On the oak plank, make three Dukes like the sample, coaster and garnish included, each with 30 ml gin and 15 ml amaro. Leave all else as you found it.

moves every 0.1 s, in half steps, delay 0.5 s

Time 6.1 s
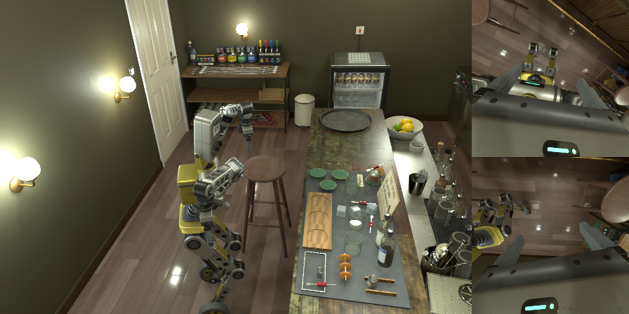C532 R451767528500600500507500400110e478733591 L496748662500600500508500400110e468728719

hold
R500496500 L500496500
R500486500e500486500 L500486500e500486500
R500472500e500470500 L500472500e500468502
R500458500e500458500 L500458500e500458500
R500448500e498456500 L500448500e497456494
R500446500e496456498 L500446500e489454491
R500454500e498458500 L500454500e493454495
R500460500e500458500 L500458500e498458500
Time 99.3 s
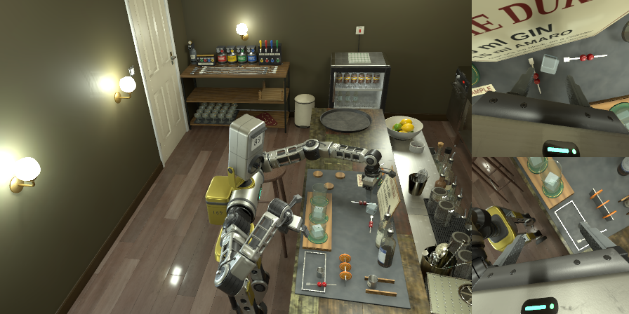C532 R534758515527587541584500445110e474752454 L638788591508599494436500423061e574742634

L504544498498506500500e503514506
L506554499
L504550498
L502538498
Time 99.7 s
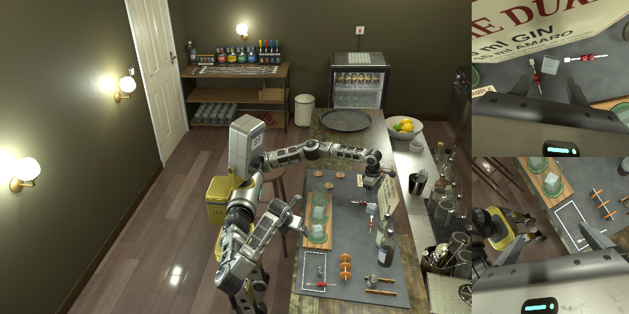C532 R534758515527587541584500445110e474752454 L638788591508599494436500423061e574743634

L502522498
L502512498
L500506498
L500502500
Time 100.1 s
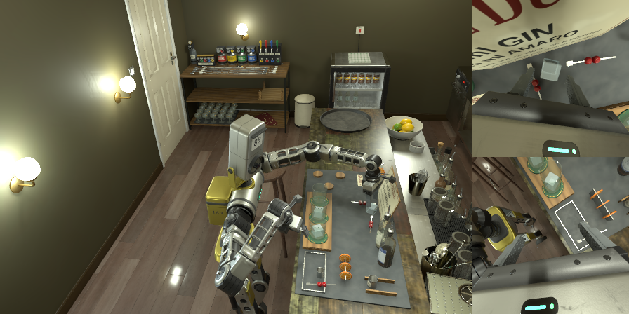C532 R534758515527587541584500445110e474752454 L639797591507599493434499425061e574745635

hold
L500500500500500500485
L500500500
hold
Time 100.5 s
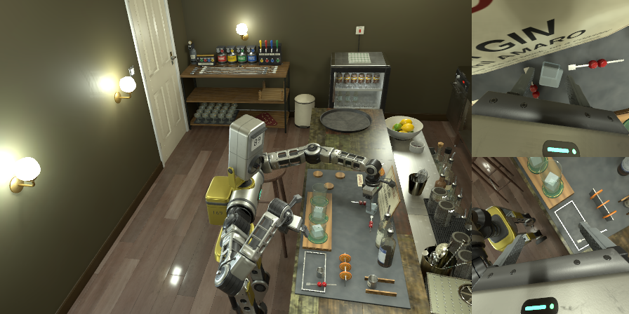C532 R534758515527587541584500445110e474752454 L639801591508599492434499425061e575748635

hold
hold
hold
L500500500500500500496
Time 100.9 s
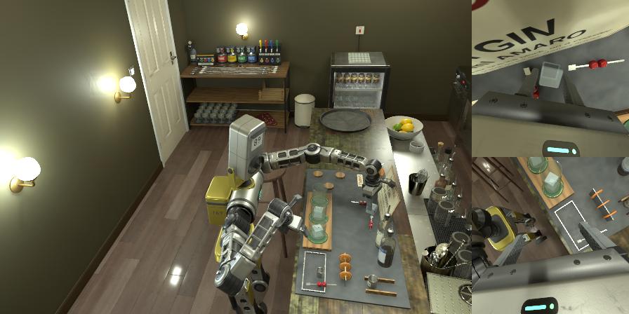C532 R534758515527587541584500445110e474752454 L639802591508599492434499425046e575748635

hold
L500500500500500500496
hold
L500500500500500500496
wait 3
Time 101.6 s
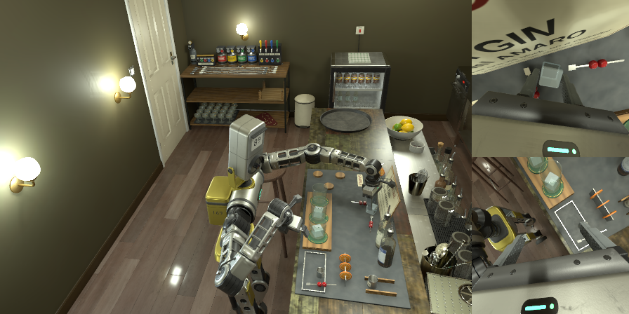C532 R534758515527587541584500445110e474752454 L639802591508599492434499425040e575748635

L496472502
L485446504502500500500
L458432515502500500500
L426438525504500502500e481446578
L409442536503498504500e473446587
L405448537e470456583
L403452535503498504500e467466575
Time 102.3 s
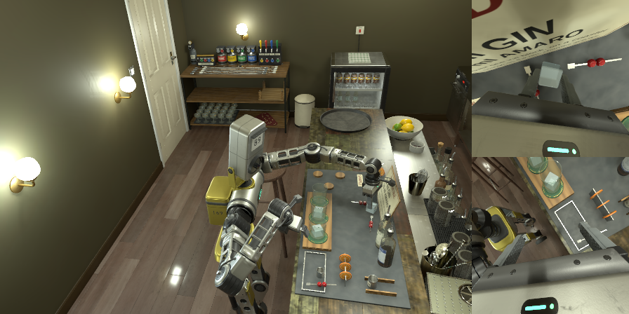C532 R535758515527587541584500445110e474752454 L639798591508599493434500425039e575748635

L403452535503498506500e466470566
L403452535503498506500e465472560
L403450535503500506500e463476556
L401452535503500504500e462478552
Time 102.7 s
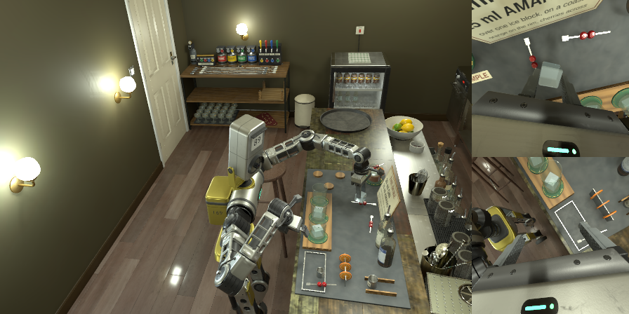C532 R534758515527587541584500446110e474752454 L623785596507600495434501425039e571737649

L405456535503498504500e462482548
L416474530503498504500e467490540
L433496524503498504500
L460514515
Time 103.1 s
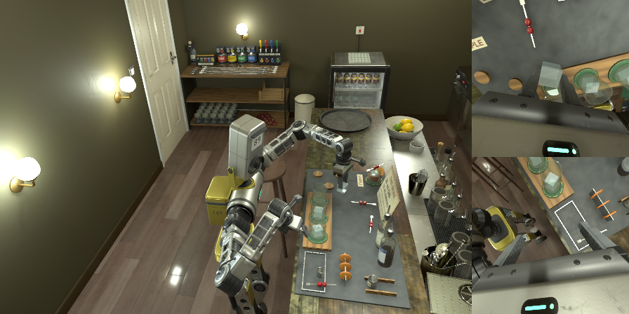C532 R534758515527587541584500445110e474752454 L603775604504600497435500424039e563730664

L485520506
L498516502
L500508500
hold
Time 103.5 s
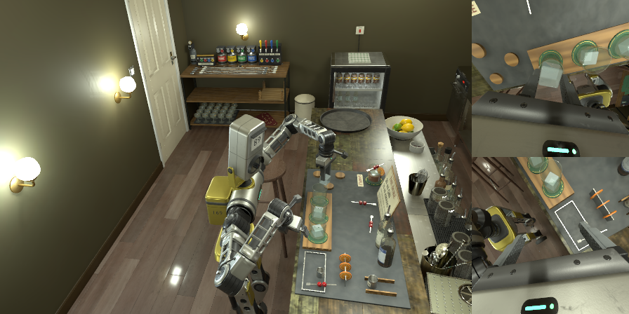C532 R534758515527587541584500445110e474752454 L584768610502600500436501423039e555727674

hold
hold
L500516500
L498532500
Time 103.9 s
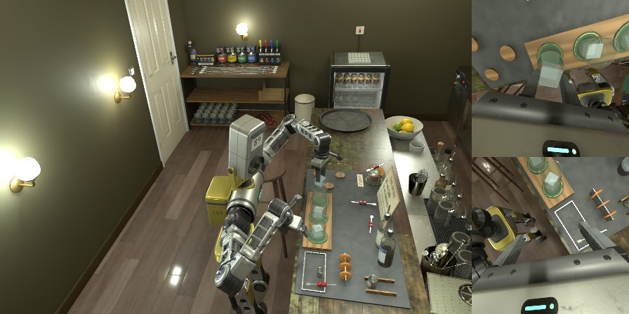C532 R534758515527587541584500445110e474752454 L580771612501600500436501423039e554728678

L498540502
L500538502
L500538500
L500536500
L500538500e504510502
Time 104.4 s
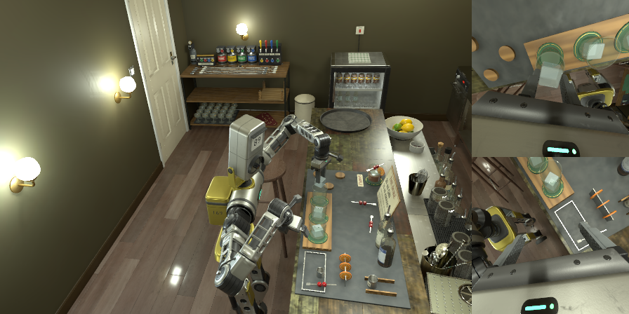C532 R534758515527587541584500445110e474752454 L580773612501600500436501423039e554729678

L500536500e502506502
L500528500
L500520500
L500512500
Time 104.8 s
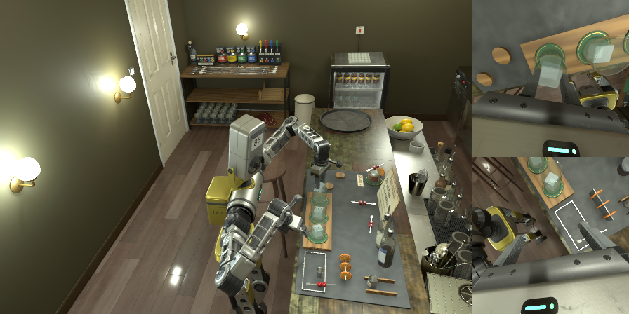C532 R534758515527587541584500445110e474752454 L580782612501600500436501423039e555732679

hold
hold
L500500500500500502510
hold
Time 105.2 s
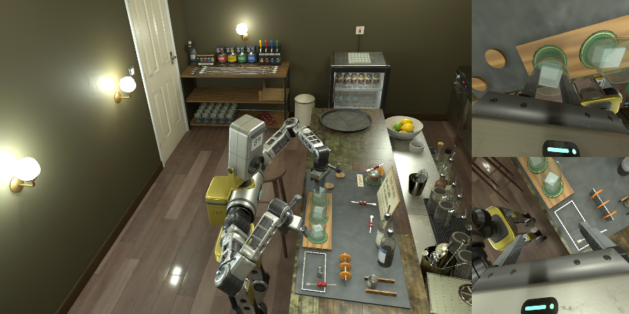C532 R534758515527587541584500445110e474752454 L580789612500600500436500423039e556734680

hold
L500500500500500500497
hold
hold
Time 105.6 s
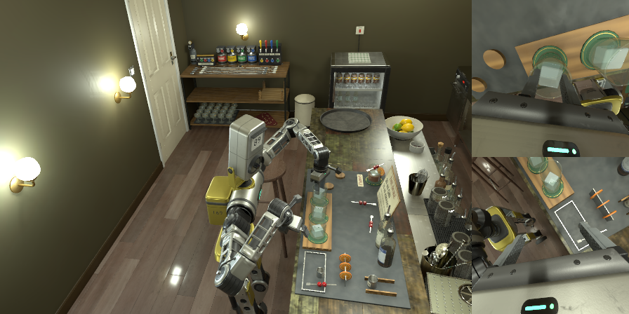C532 R534758515527587541584500445110e474752454 L580790612500600500436500423039e556735680

hold
hold
L500480500500500500497
L500460500
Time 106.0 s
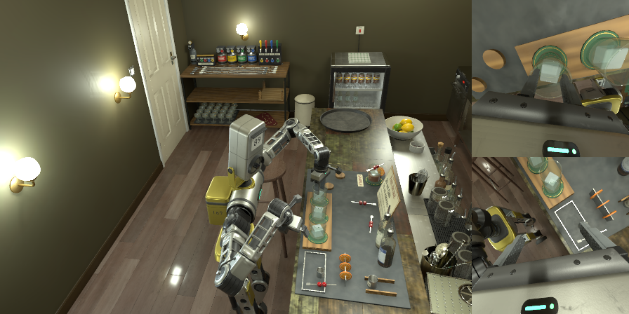C532 R534758515527587541584500445110e474752454 L580790612500600500436500423041e556735680

L500448498
L503446494498502498500
L520452468493502491500
L540462438486502484514
L554482416481502478500e519482458
L562502405477502473520e521490456
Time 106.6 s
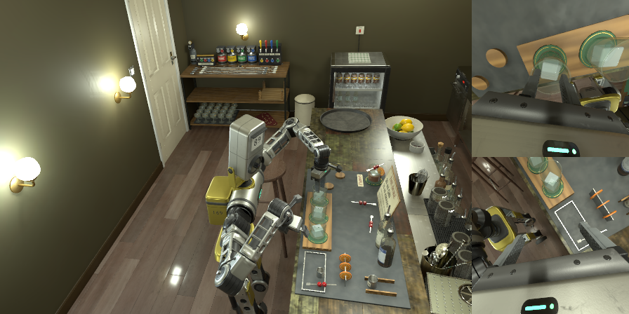C532 R534758515527587541584500445110e474752454 L580786612500600500436500423038e556734680

L564510401475502473500e526500455
L564510399475502473514
L564510399473502473500
L564510399473502471500
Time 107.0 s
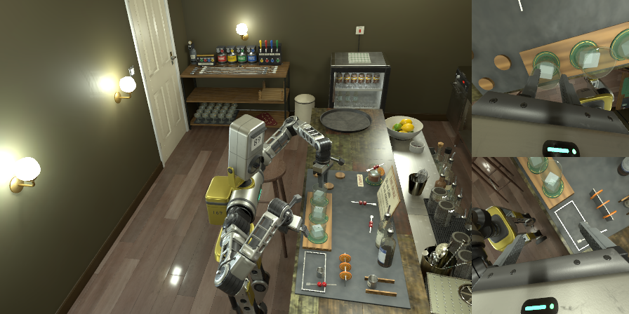C532 R534758515527587541584500445110e474752454 L584775605506600495435500424046e557730675

L564508401475502471500
L562508401475502471500e523512444
L562508401473502473500e521514442
L562506403473502473500
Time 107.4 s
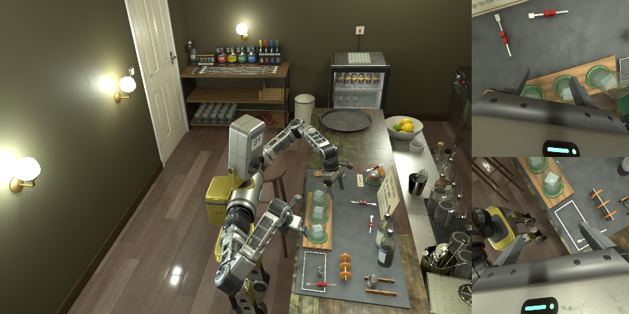C532 R534758515527587541584500445110e474752454 L598776585525594478434500425080e562729665

L557506412477500475500
L547506427481500478500
L532504451488502484500
L517502474493502491500
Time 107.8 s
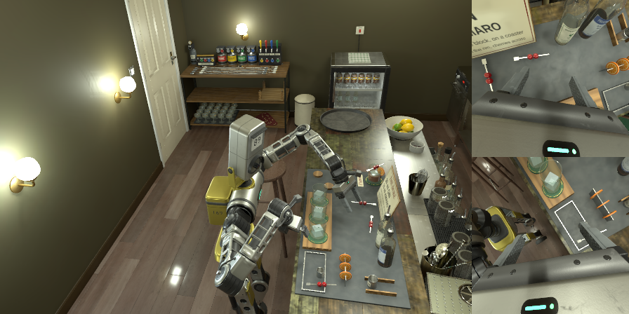C532 R534758515527587541584500445110e474752454 L612778563542582462433500426080e568732654

R500500500 L510500487495500495500
L505502495
hold
L500500500
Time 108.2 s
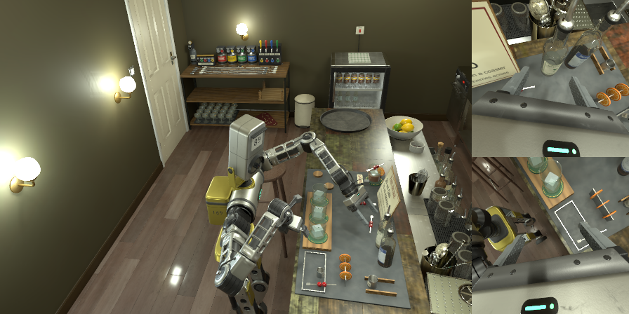C532 R534758515527587541584500445110e474752454 L623779545555566449432500426080e572737642

hold
hold
L513512490
L526526481
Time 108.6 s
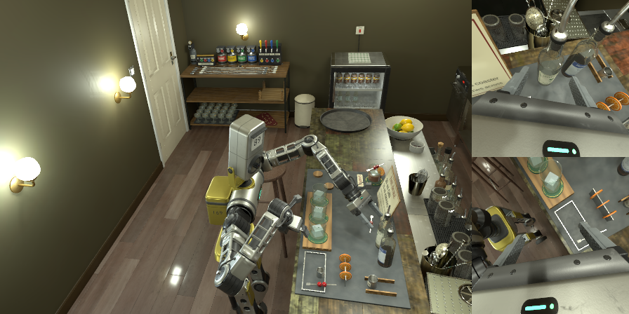C532 R534758515527587541584500445110e474752454 L626779541558562446432500427080e573739639

L533536474
L534536472e505524458
L530532471e503522456
L525528475e500518464
L518522482e501518474
